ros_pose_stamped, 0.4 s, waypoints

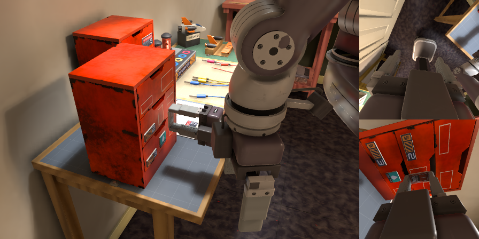R 493 -194 167, 90 -43 1, -1 0 100, 49. L 412 158 271, 0 0 -100, 0 -100 0, 94. Base. Camera 514 440 591, -4 -83 -56, -100 6 -1
right_pose: {position: {x: 0.4928, y: -0.1943, z: 0.1667}, orientation: {x: 0.597, y: 0.374, z: 0.379, w: 0.601}}
right_gripper: {position: 0.0488}
left_pose: {position: {x: 0.4115, y: 0.1576, z: 0.2709}, orientation: {x: 1.000, y: 0.000, z: -0.001, w: 0.000}}
left_gripper: {position: 0.0940}
base: {forward: 0.0000, left: 0.0000, turn_left: 0.000}

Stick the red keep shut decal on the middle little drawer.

right_pose: {position: {x: 0.5155, y: -0.2057, z: 0.1667}, orientation: {x: 0.590, y: 0.384, z: 0.389, w: 0.595}}
right_gripper: {position: 0.0476}
left_pose: {position: {x: 0.4118, y: 0.1571, z: 0.2709}, orientation: {x: 1.000, y: 0.000, z: -0.001, w: 0.000}}
